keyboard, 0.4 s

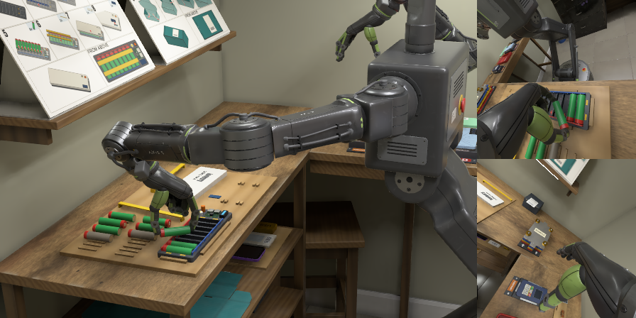R 330 454 2021, 0 100 0, -90 0 43, 96, tips 15 -12 123, 21 106 124, 4 106 125, -13 107 122, -28 104 102. L -156 665 1387, -6 100 -2, -94 -6 -32, 40, tips 15 -10 124, 15 -85 125, 7 -45 62, -10 -42 56, -22 -41 51. Base. Camera 721, -1 35 94, 100 3 0

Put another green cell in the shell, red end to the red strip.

R> w1 L> d22 r1 s2 e32 j1 x15
